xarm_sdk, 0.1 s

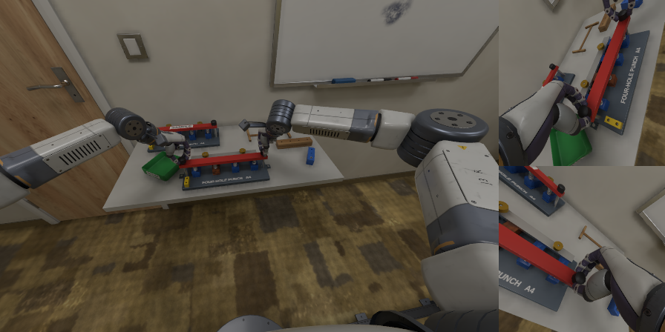R 648 -155 93, -1 -1 -100, 100 0 -1, 20, tips 16 29 124, 23 64 125, 6 63 125, -10 42 57, -22 41 52. L 647 162 93, 0 1 -100, -76 65 0, 19, tips 15 -30 124, 23 -64 125, 6 -64 124, -10 -42 57, -22 -41 52. Base. Head -9 44. Camera 131 -13 516, 72 -12 -69, -16 -99 0
right.set_servo_cartesian([647.7, -155.3, 93.4, -179.6, 0.3, 89.8])
right.set_gripper_position(174)
right.move_thumb(16.0, 28.7, 124.2)
right.move_index(23.5, 63.8, 125.3)
right.move_middle(5.7, 62.9, 125.2)
right.move_ring(-9.7, 41.5, 56.8)
right.move_little(-21.8, 41.3, 51.6)
left.set_servo_cartesian([647.0, 161.9, 92.7, 179.9, 0.4, -130.6])
left.set_gripper_position(166)
left.move_thumb(15.0, -30.4, 123.9)
left.move_index(23.3, -64.4, 124.7)
left.move_middle(5.9, -63.7, 124.3)
left.move_ring(-9.8, -41.5, 56.9)
left.move_little(-21.6, -41.0, 51.7)
base.move(0.0, 0.0, 0.0)
head.move(-9.2, 43.6)

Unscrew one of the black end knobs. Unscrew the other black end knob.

right.set_servo_cartesian([647.7, -155.2, 94.4, -179.8, -0.2, 111.3])
right.set_gripper_position(43)
right.move_thumb(16.0, 41.7, 120.2)
right.move_index(22.5, 56.5, 123.2)
right.move_middle(5.8, 57.8, 123.1)
right.move_ring(-10.7, 42.5, 55.8)
right.move_little(-21.7, 42.0, 51.0)
left.set_servo_cartesian([647.9, 160.6, 93.6, 180.1, 0.0, -109.1])
left.set_gripper_position(36)
left.move_thumb(17.9, -56.4, 113.8)
left.move_index(21.5, -51.8, 120.7)
left.move_middle(5.8, -52.7, 120.1)
left.move_ring(-10.6, -42.2, 56.4)
left.move_little(-21.4, -41.5, 51.4)
